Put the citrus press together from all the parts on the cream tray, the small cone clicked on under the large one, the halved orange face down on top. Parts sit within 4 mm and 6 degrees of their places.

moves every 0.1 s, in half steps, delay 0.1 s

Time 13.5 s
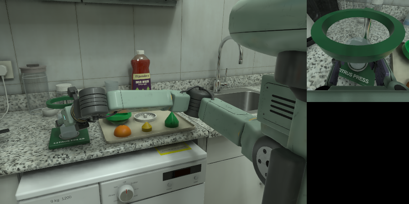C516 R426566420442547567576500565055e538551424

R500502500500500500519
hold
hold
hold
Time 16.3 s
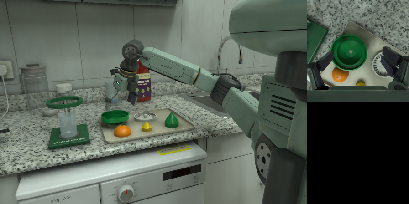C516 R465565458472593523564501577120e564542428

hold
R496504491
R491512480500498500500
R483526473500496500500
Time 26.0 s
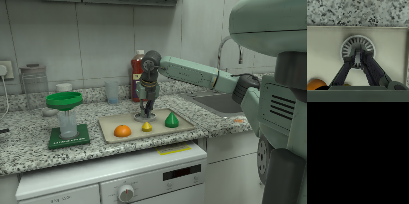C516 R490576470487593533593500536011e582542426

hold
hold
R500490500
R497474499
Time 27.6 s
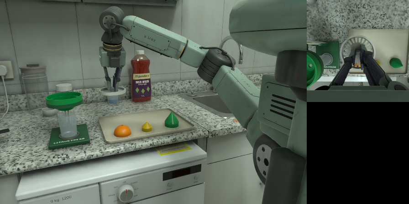C516 R457538445488594533594500535011e546518418

R423462443
R425476442
R422488441
R421496439
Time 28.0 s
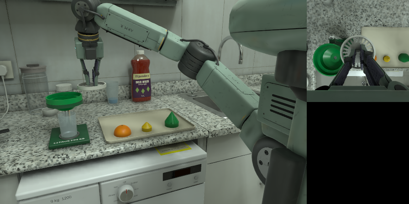C516 R440532432488594533594500535011e529514409

R426502444
R436506452
R456506467
R472504478
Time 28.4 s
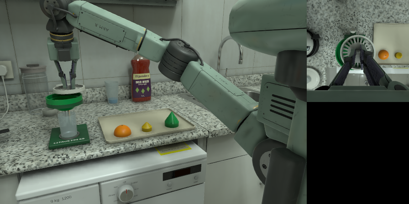C516 R426532421488593533594499535011e516513400

R487500491
hold
hold
hold
R500508500500502500500
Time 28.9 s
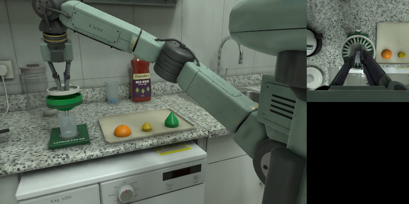C516 R425532420487593533593500536011e514514398

R500516500
R500522500
R500524500e504518514
R500520500
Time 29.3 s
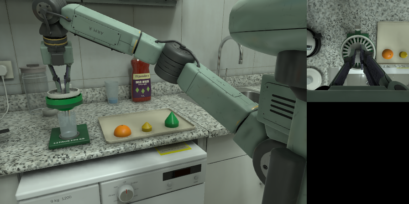C516 R425536420488593534594500535011e515516401

R500514500
hold
R500502500
hold
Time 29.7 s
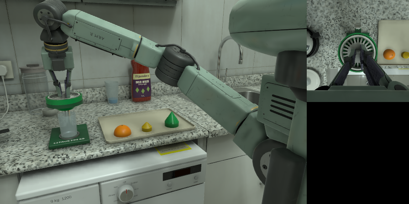C516 R425539420488593534594500535011e515517401

hold
R500502500500500500512
hold
hold
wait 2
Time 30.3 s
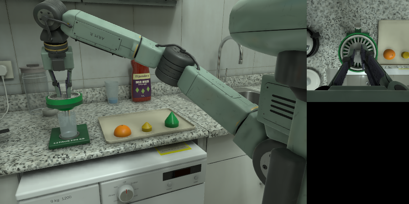C516 R425539420488593534594500535023e515517401

hold
R500496500
R500484500
R512468503500496500500
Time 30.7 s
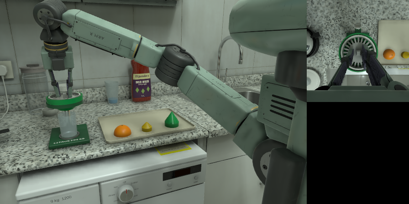C516 R425537420488593533594500535023e515516401

R532456507500492500500
R557464513500488500533
R579486519497482499500
R592508524497480499500
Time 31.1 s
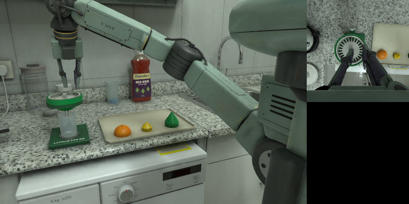C516 R436530423485593532590500543029e526513407

R598520526497480499500
R593530521497482499500e598532554
R588542519498482496500
R587554522498482496500
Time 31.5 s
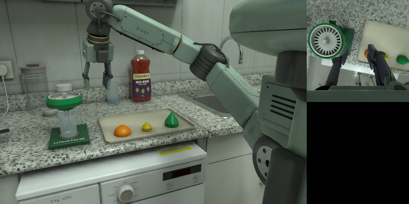C516 R456537427481594529583500556056e549519419

R582560520497484499500
R581564518497486499500e599538523
R578562517497486497500e600526511
R578562517497486497500
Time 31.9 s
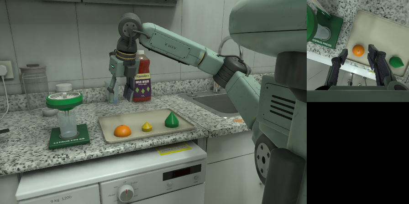C516 R474550431478594526576500565056e570527424

R579562519499486498500
R574558517499486498500
R569554517499486498500
R552542513497490499500
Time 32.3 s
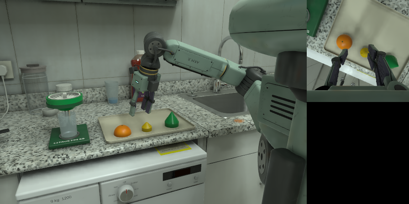C516 R490563435476594523569500573056e589538424

R535528508497494499500
R519514502
R507506501
hold
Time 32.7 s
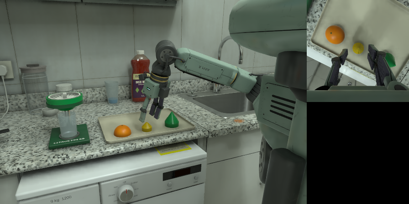C516 R495567436476595522567500575056e594542423

hold
hold
R496508502
R495520504
R492532506
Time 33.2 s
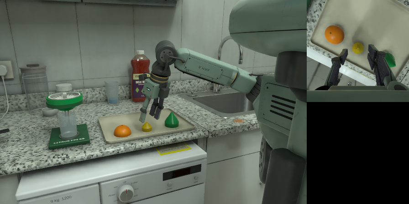C516 R495568437476595521567500574056e594543424

R491536509
R490532507
R494526505
R497512503
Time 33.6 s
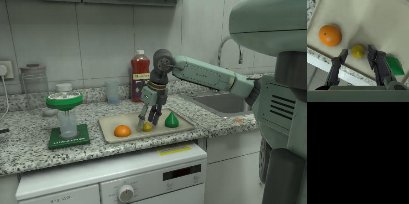C516 R493575438476595521567500575056e593546424

R499504503
R500500500
R500500500500500500460
R500500500500500500460
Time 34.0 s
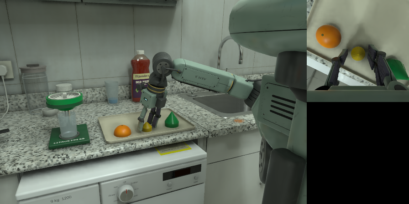C516 R492576438476595521567500575056e593546424

R500500500500500500460
R500500500500500500460
R500500500500500500460
R500500500500500500490
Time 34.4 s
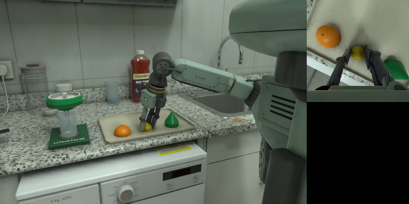C516 R492576438476595521567500575039e593546424

R500500500500500500490
R500500500500500500490
hold
hold
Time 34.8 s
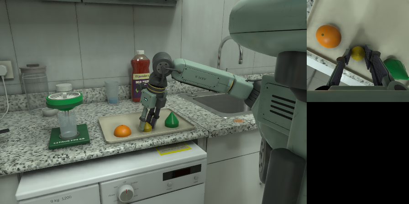C516 R492576438476595521567500575038e593546424

hold
hold
R500488500
R497472499
R488452497
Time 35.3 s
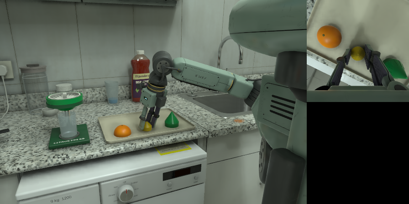C516 R492573438476595521567500574038e593545424

R475436494e462464504
R452430487e443458506
R433434483e427454505
R423436480e417450501
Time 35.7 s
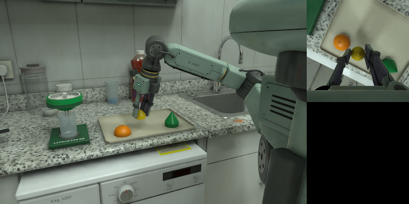C516 R483559436476595521567500574038e581536425

R423436480e419454496
R425438480
R425438480
R422436479
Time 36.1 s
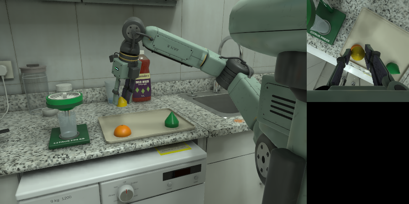C516 R466545432476595521567500575038e563525423

R420440480
R418450480
R413458478
R408470476
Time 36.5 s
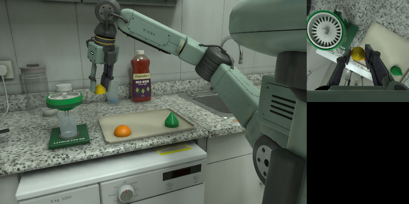C516 R448534427476595521567500575038e543517416

R408480476
R413492478
R423500480
R443504487
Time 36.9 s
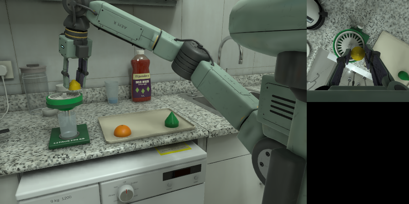C516 R429531422476595521567500574038e524514406

R465504492
R483502497
hold
R501502502
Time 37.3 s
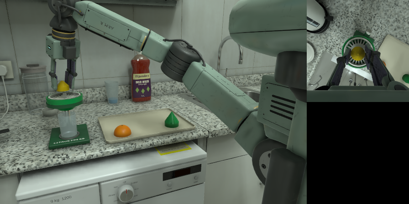C516 R424531421476595521567500575038e520514403

hold
hold
R500508500
R501516502
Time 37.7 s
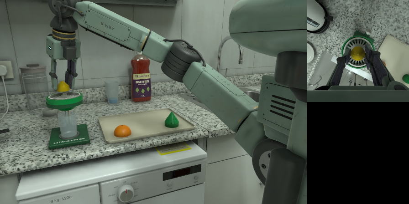C516 R424532421476595521567500575038e520515404

R503522501
R503522501
R500522500
R500524500
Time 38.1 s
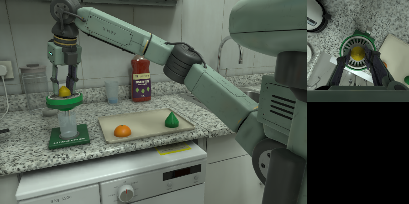C516 R425537421476595521567500575038e522517406

R498524501
R497526503
R495532504e498522510
R495538504
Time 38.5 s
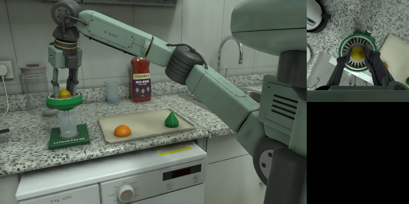C516 R425538421474594522567500574038e522518407

R496540506
R495536504
R497526503
R499514503
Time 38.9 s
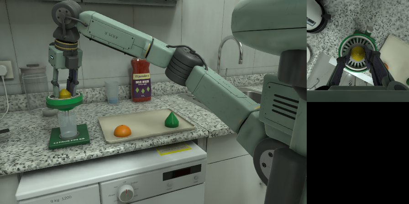C516 R425538421474594523567500575038e522518407

R499502503
R500494500
R500492500
hold
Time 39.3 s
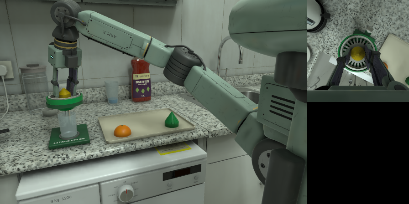C516 R425537421476595521567500575038e521518406

hold
hold
R500500500
R499504498
R499506498
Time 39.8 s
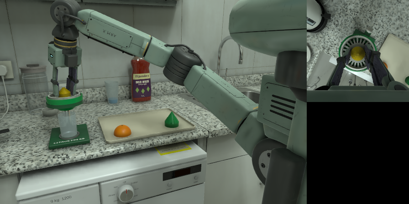C516 R425538421476595521567500575038e521518406

R500506500500500500514
hold
hold
R499500498
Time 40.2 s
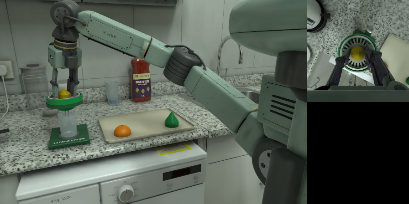C516 R425538421476595521567500574050e522518407

hold
hold
R500498500
R500488500
R503476501
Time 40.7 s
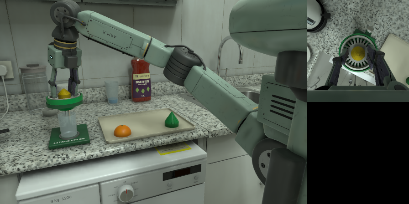C516 R425538421476595521567500575052e521517406

R517458503
R535450510500502500523
R564470519
R586498524500504500500
